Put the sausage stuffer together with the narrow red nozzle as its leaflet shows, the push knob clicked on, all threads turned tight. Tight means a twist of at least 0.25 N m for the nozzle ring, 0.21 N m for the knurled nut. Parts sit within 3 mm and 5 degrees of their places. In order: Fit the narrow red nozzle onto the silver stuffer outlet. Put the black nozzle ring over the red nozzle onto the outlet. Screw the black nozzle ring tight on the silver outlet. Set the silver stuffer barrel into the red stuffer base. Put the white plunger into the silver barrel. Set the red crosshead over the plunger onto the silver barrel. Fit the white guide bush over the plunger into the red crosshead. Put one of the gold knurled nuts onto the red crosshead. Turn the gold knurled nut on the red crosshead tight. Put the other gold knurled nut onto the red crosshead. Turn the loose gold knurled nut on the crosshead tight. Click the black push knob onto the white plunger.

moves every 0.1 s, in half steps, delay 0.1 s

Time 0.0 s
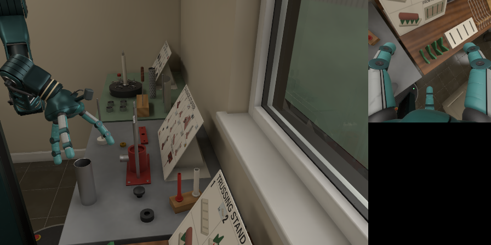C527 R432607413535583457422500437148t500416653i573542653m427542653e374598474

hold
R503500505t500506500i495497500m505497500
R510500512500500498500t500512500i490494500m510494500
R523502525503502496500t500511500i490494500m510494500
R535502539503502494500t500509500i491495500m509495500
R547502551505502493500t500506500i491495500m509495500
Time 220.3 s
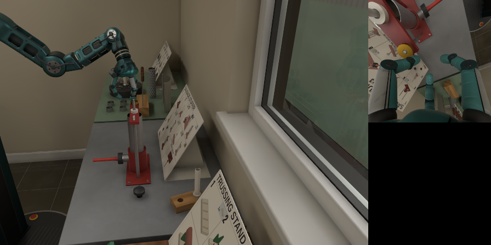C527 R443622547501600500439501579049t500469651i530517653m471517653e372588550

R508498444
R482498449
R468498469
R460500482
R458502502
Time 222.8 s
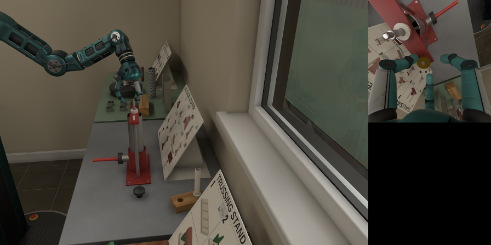C527 R447622537501600500439501579053t500464653i530517653m471517653e373587545

R461502503t500507498
R457502517
R466500542t500508498
R485500565t500508498
R520500563
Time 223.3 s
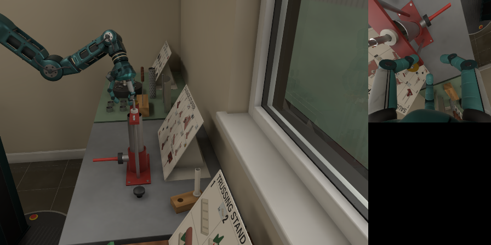C527 R439623538501600500440501580052t500466652i530517653m471517653e368592546

R560500536t500499500
R567500497t500496502
R541500460t500495502
R508500446
R483498453
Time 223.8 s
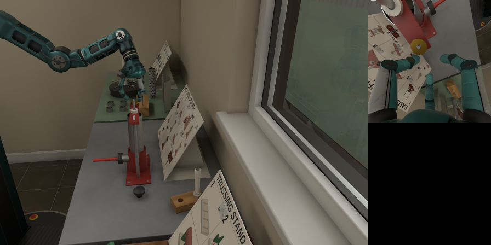C527 R449623544500600500439500579050t500467652i530517653m471517653e375584549

R470498470
R460500483t500501499
R458502500t500503499
R459502515t500505499
R469500537t500507498
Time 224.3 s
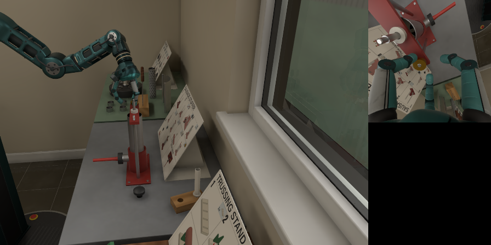C527 R444622536501600500439501579055t500461653i530517653m471517653e371590545

R484500563t500509498
R517500566t500509498
R564500547
R569502503t500499500
R544502463t500497501
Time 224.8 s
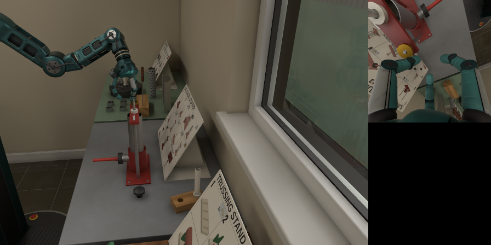C527 R441622546501600500439501580049t500469652i530517653m471517653e372588550

R508500446
R483496451t500498501
R468496469
R459500481
R458502500
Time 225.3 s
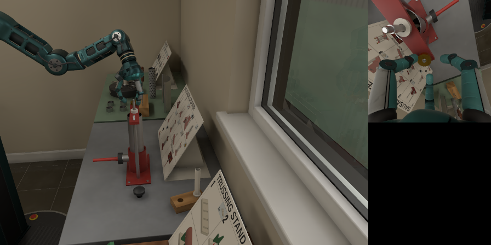C527 R447622537501600500439500579054t500462653i530517653m471517653e374587546

R459502517t500505499
R469500539t500506498
R484500563t500508498
R519500565t500508498
R562500548
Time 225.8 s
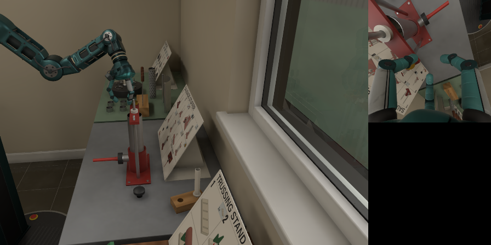C527 R438623540500600499440501580054t500462653i530517653m471517653e368592548

R573502508
R547502466t500498501
R510500445t500497501
R482496449
R479496465499488498500
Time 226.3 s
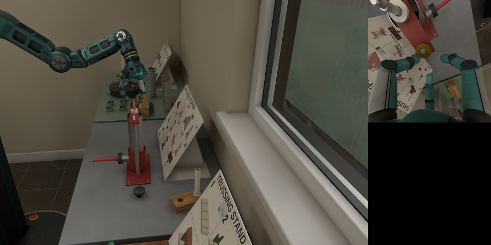C527 R450623541500600500439500579051t500467652i530517653m471517653e375584547

R492500477498468501500
R508504487498452501500
R514504486500448500500
R512502485500458500500
hold
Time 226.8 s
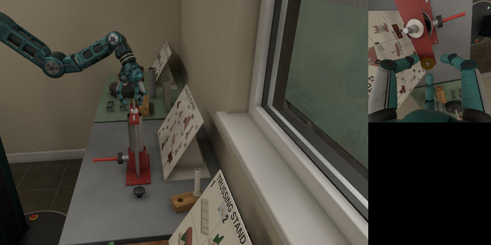C527 R449623535500600499419501559052t500466653i530517653m471517653e372588542

R501500496
hold
R501500504500500500500
R501500502
R500500500
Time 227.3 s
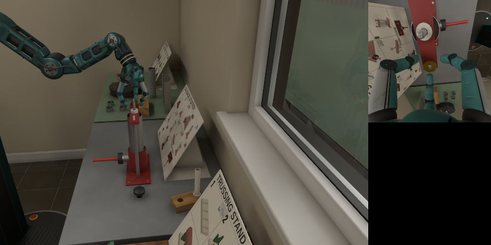C527 R449623533500600499414501551052t500466653i530517653m471517653e372589541

hold
hold
Rt500505500i495497500m505497500
hold
Rt500505500i495497500m505497500
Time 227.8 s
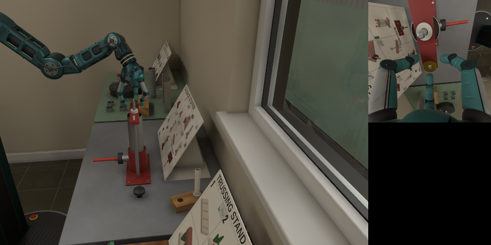C527 R449623533500600499414501551050t500467653i529517653m471516653e372589541

Rt500505500i495497500m505497500
Rt500505500i495497500m505497500
Rt500505500i495497500m505497500
Rt500505500i495497500m505497500
Rt500505500i495497500m505497500
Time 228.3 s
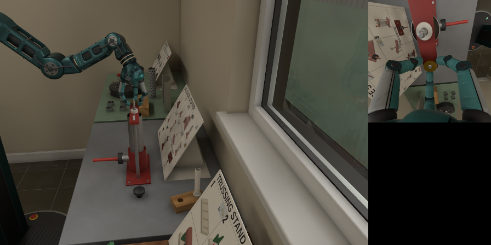C527 R449623533500600499414501551033t500475653i522513653m479512653e372589541

Rt500505500i499499500m501499500
Rt500501500i498499499m502499499
Rt500511495i484491492m516491492
Rt500521488i471483481m529483481
Rt500529482i463479471m537479471
Rt500528483i464479472
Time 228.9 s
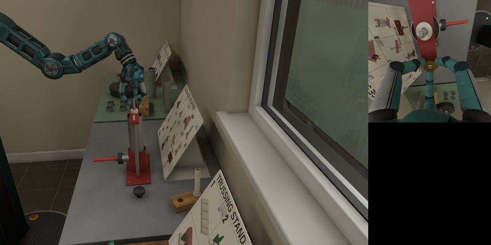C527 R449623533500600499414500551024t500480652i518511653m483510653e372589541

R500498500500524500500t500527484m535480473
R500498500502568499500
R500498500500602500500i465480473
R501498502500616500500
R501498502500616500500
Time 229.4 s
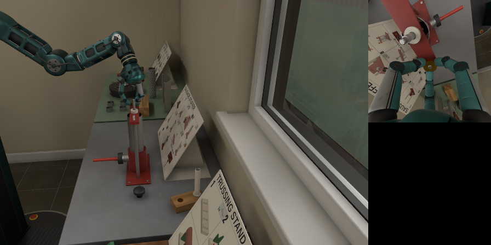C527 R449623533500600500441500581022t500481651i517510652m483510652e376585544

R501498502500614500500
R500498500498590501500
R500498500498548501500
Rm533482474
R494498502500504500500m531483476
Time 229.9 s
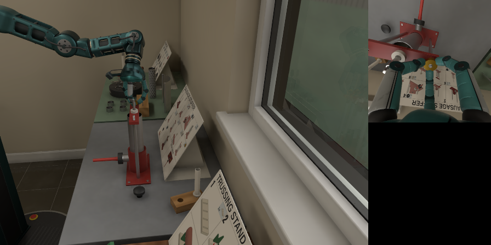C527 R450623533501600499516500599022t500481652i520511653m486508651e386567546

hold
hold
R494498502501518502500
R494498502503530501500m531484476
R494498502502524499500i463478472m531484477
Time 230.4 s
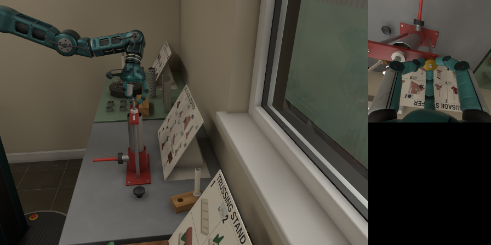C527 R450623533501600499521501598022t500481652i520511653m486508651e387566546

R495498504500512500500i463478472m531484477
R497498503i463478471m532483476
Rm533483475
Rm533483475
Rm533483475
